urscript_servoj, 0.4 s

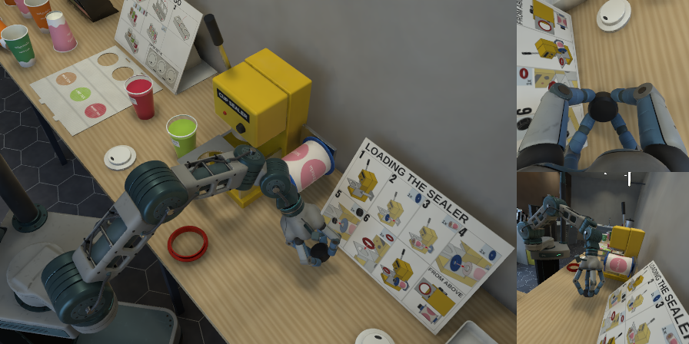R joints 24 -67 45 74 37 39 -155, 708 175 90, 49 -17 -85, -85 13 -52, 43, tips 0 -31 156, 31 0 156, 0 31 157, -31 0 157. Torso joints 588. Base. Camera 624 -417 1150, -8 61 -79, 99 14 1
servoj([0.4182, -1.1773, 0.7768, 1.2928, 0.6437, 0.6883, -2.7110])
rq_move(186)
set_thumb([0.000, -0.031, 0.156])
set_index([0.031, 0.000, 0.156])
set_middle([0.000, 0.031, 0.157])
set_ring([-0.031, 0.000, 0.157])
set_torso([0.588])
set_base([0.000, 0.000, 0.0000])

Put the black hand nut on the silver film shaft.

servoj([0.5622, -1.4643, 0.6767, 1.5823, 0.7396, 0.3453, -2.7222])
rq_move(209)
set_thumb([0.000, -0.018, 0.151])
set_index([0.011, 0.000, 0.147])
set_middle([0.000, 0.011, 0.147])
set_ring([-0.010, 0.000, 0.147])
set_base([0.000, 0.000, -0.0003])
